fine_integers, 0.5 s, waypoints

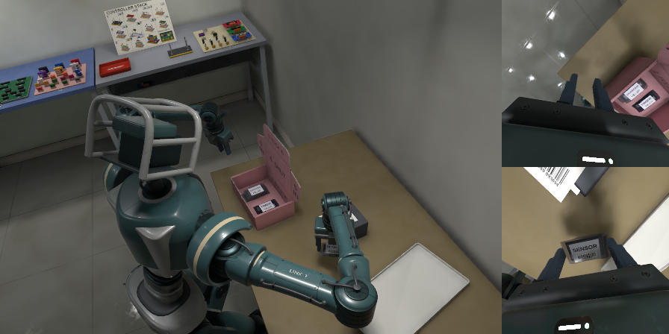R 364 -319 103, 1 0 -100, 56 -83 1, 78. L 453 282 135, 15 2 -99, 11 -99 -1, 30. Base. Camera -228 -723 1113, 46 58 -67, 70 -70 -12
36396,-31922,10316,30011,9121,73,7823,45336,28224,13478,-31119,-1713,-2433,2986,0,0,0

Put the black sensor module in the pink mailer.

36549,-13905,11647,31491,-318,32,7335,45341,28232,13468,-31125,-1713,-2432,2986,-4,23,0
